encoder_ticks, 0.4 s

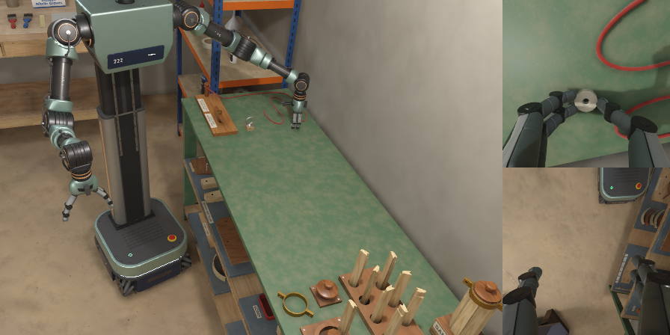R joints 25 20 86 19 -111 -92, 529 -365 142, 0 0 -100, 0 100 0, 126, tips 0 -75 146, 12 74 147, -12 74 147. L joints 3 58 39 65 -67 -79, 293 732 16, 0 1 -100, -83 55 0, 27, tips 0 23 145, 12 -22 146, -12 -19 146. Torso joints 884. Base. Camera 1684 -614 1246, -61 49 -62, 56 82 9
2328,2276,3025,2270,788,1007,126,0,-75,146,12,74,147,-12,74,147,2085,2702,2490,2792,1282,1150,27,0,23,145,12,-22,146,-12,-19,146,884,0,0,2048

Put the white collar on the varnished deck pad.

2327,2277,3026,2271,788,1007,126,0,-75,146,12,74,147,-12,74,147,2048,2723,2535,2824,1274,1192,11,0,9,141,12,-12,143,-12,-11,143,884,0,0,2048
